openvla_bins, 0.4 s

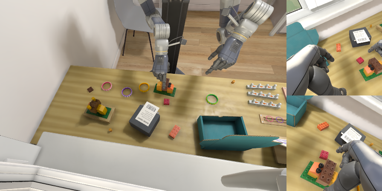R 123 -92 786, 26 53 81, -27 84 -46, 72, tips 15 -12 123, 15 106 124, 6 44 74, -10 40 66, -21 39 59. L 297 -138 653, -32 35 88, 32 -83 45, 48, tips 15 -4 124, 15 -90 126, 6 -44 74, -10 -40 66, -21 -39 60. Base. Camera 1521, -7 -49 -87

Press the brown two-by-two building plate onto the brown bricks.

112 129 132 128 127 127 136 128 142 129 128 119 129 128 128 128 128 128 128 128 128 128 128 128 128 128 128 128 127 128 128 128 128 128 128 128 128 128 128 128 128 128 128 128 128 128 128
